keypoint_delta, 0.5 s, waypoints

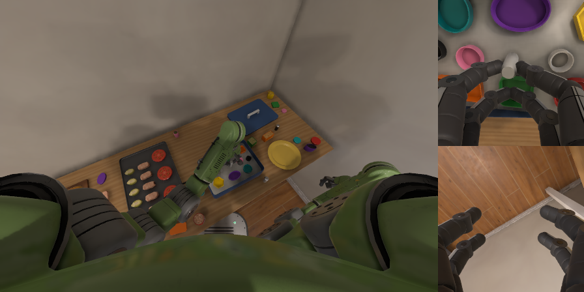R 500 689 141, 0 100 0, 6 0 100, 67, tips 18 -42 147, 18 41 146, -18 42 146, -18 -42 146. L 52 697 313, 1 100 -1, -89 0 -46, 11, tips 18 11 145, 18 -16 146, -18 -5 146, -18 4 146. Base. Head 0 60. Camera 813, 0 87 49, 100 0 0

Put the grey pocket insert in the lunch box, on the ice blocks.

R499500500501500496501500505t500500500i500500500m500500500r500500500 L498537500511500505491500495t500481490i500535479m500534477r500466475 B500500500
